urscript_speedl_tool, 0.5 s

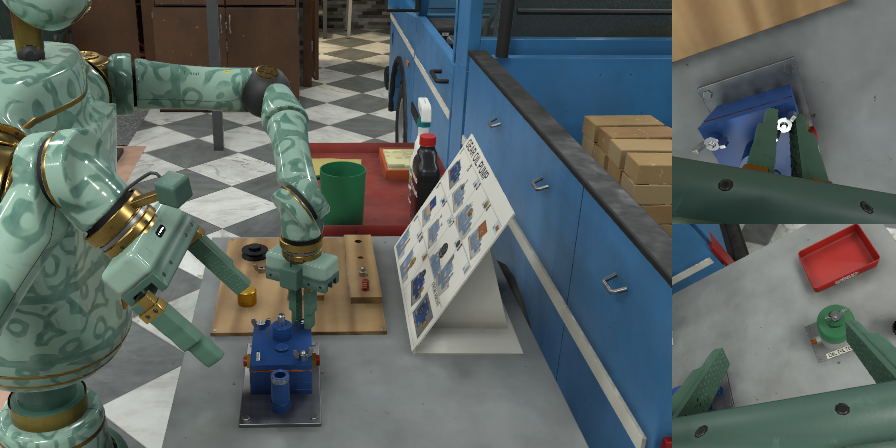R -110 418 718, 68 73 0, -12 12 -99, 110. L -47 691 1176, 1 100 1, 88 -1 -47, 13. Base. Camera 763, 0 40 92, 100 -1 0

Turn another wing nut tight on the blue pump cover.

speedl(in_tool([0.000, 0.000, 0.000, 0.00, 0.00, 0.00]), a=5) # right
rq_move(0) # right
speedl(in_tool([0.001, 0.000, 0.000, 0.00, 0.00, 1.94]), a=5) # left
rq_move(255) # left
set_base([0.000, 0.000, 0.000])
